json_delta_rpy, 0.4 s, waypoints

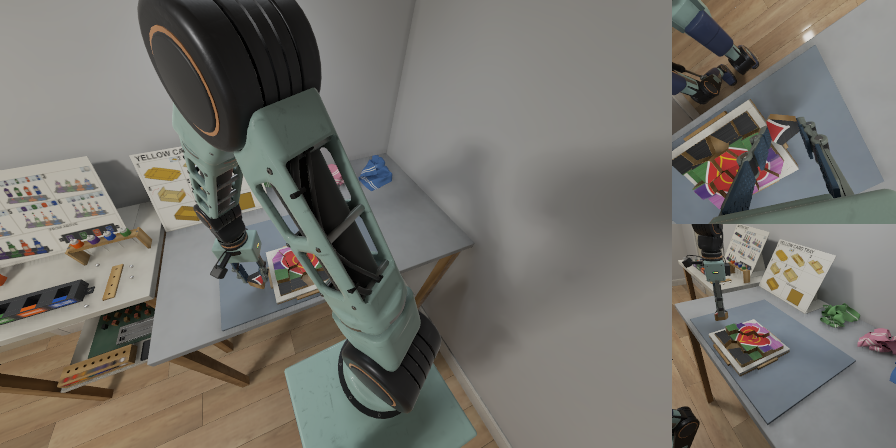R 390 194 97, 1 1 -100, 35 94 1, 46. Base. Camera -8 103 705, 60 -27 -75, -41 -91 0

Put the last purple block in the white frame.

{"arm": {"position": {"x": -18.3, "y": -65.5, "z": -0.2}, "rotation": {"roll": -0.2, "pitch": 0.4, "yaw": 45.9}, "grip": 0.27}}
